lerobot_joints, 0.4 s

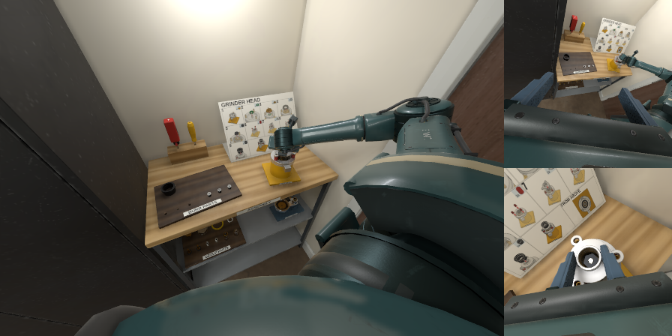R joints 91 78 -114 107 -150 70 102, 479 -529 156, 47 -59 -66, -78 -62 1, 41. L joints 115 65 -41 121 -59 91 44, 295 182 587, 54 -59 -60, -60 -77 21, 110. Torso joints 489. Base. Head -38 42. Camera 95 -52 573, 58 -46 -67, -62 -78 0
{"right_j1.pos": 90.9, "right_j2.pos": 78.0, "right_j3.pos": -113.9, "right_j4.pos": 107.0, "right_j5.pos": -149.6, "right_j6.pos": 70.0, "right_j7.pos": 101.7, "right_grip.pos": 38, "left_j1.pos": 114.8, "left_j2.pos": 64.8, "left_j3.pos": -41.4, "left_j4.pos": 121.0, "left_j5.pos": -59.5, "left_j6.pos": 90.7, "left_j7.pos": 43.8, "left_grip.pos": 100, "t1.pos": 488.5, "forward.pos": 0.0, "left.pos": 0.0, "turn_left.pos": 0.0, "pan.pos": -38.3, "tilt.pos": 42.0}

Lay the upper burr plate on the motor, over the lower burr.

{"right_j1.pos": 90.4, "right_j2.pos": 77.8, "right_j3.pos": -114.0, "right_j4.pos": 106.8, "right_j5.pos": -150.0, "right_j6.pos": 69.8, "right_j7.pos": 102.3, "right_grip.pos": 25, "left_j1.pos": 114.8, "left_j2.pos": 64.9, "left_j3.pos": -41.4, "left_j4.pos": 121.0, "left_j5.pos": -59.4, "left_j6.pos": 90.7, "left_j7.pos": 43.8, "left_grip.pos": 100, "t1.pos": 488.6, "forward.pos": 0.0, "left.pos": 0.0, "turn_left.pos": 0.0, "pan.pos": -38.3, "tilt.pos": 42.0}
